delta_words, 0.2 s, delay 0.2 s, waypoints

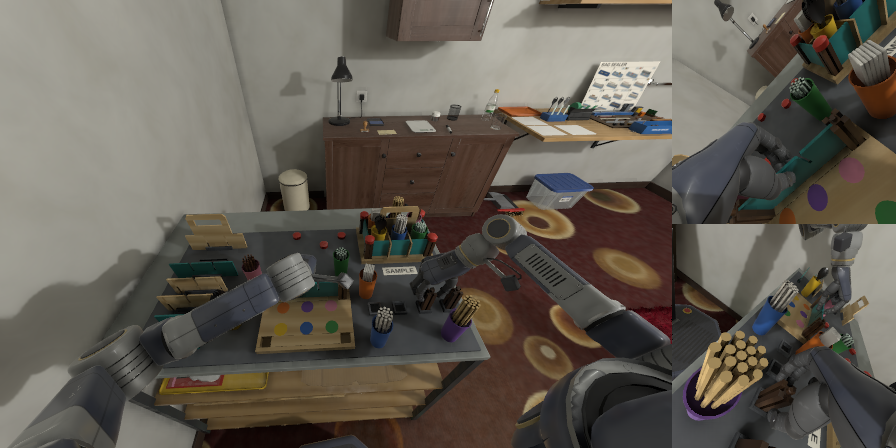R 251 568 350, 0 100 -1, -100 0 -5, 36, tips 15 21 124, 24 72 126, 6 72 126, -10 40 66, -22 39 59. L -80 561 374, -10 99 3, -5 3 -100, 0, tips 15 -39 125, 24 -55 125, 6 -53 125, -10 -43 56, -22 -41 51. Base. Camera 647, 0 67 74, 100 0 0

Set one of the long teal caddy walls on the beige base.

R left 2 up 2 tipaway 0 close 16t500507500i500491500m500490500r500500499l500500500 L left 1 open 8t500505500i500495500m500496500r500500500l500500501 B501500500
